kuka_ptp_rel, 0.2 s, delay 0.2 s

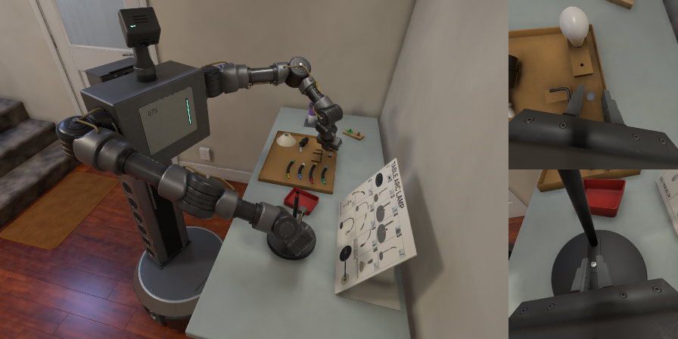R joints 79 -10 -128 34 -24 60 -131, 574 101 42, -36 61 -70, 86 50 0, 13. L joints 93 59 -130 80 -66 -23 -158, 472 671 45, 2 54 -84, 100 -5 0, 31. Torso joints 709. Base. Camera 858 -532 863, -46 64 -62, 81 59 0

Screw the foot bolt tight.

R: PTP_REL {A1 -0.24, A2 -0.32, A3 -0.29, A4 -0.79, A5 0.24, A6 0.49, A7 0.12}
R: GRIP(8.4)
L: PTP_REL {A1 -0.16, A2 -0.06, A3 -0.02, A4 -0.34, A5 0.25, A6 0.17, A7 -0.25}
